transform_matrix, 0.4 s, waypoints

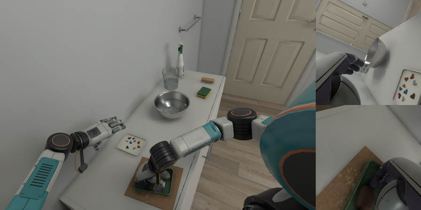R 348 249 13, -15 -21 -97, 55 79 -26, 33, tips 15 6 122, 17 71 105, 6 36 87, -9 31 78, -19 32 70. L 538 362 154, 49 -18 -85, -25 91 -34, 93, tips 15 24 116, 21 -117 111, 4 -118 115, -13 -119 111, -29 -113 89. Camera 41 281 688, 74 -21 -64, -32 -95 -7
right matrix: -0.820 0.553 -0.146 0.348 0.572 0.793 -0.210 0.249 0.000 -0.255 -0.967 0.013; gripper: 0.033; thumb: 0.015 0.006 0.122; index: 0.017 0.071 0.105; middle: 0.006 0.036 0.087; ring: -0.009 0.031 0.078; little: -0.019 0.032 0.070
left matrix: -0.834 -0.249 0.492 0.538 -0.378 0.907 -0.183 0.362 -0.401 -0.339 -0.851 0.154; gripper: 0.093; thumb: 0.015 0.024 0.116; index: 0.021 -0.117 0.111; middle: 0.004 -0.118 0.115; ring: -0.013 -0.119 0.111; little: -0.029 -0.113 0.089

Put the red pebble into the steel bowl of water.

right matrix: -0.822 0.551 -0.146 0.349 0.570 0.794 -0.210 0.250 0.000 -0.255 -0.967 0.012; gripper: 0.032; middle: 0.006 0.036 0.086; little: -0.018 0.032 0.070
left matrix: -0.834 -0.251 0.492 0.539 -0.380 0.907 -0.182 0.363 -0.400 -0.339 -0.851 0.153; thumb: 0.014 0.024 0.115; ring: -0.013 -0.120 0.111; little: -0.029 -0.114 0.089
